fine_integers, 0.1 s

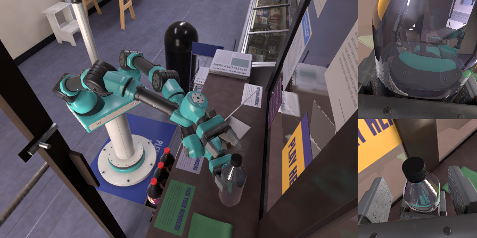R 932 0 1207, 96 -16 -22, -17 -98 -4, 75. L 1002 -3 1059, 92 -37 9, -37 -93 -6, 79. Camera 1132 -396 1801, -49 46 -74, 67 74 1
93229,0,120734,23838,-2410,19109,7504,100188,-294,105925,19247,-4370,21316,7943

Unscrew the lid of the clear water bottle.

93220,11,120743,23838,-2409,19110,7504,100146,-315,106017,19264,-4393,21296,6963
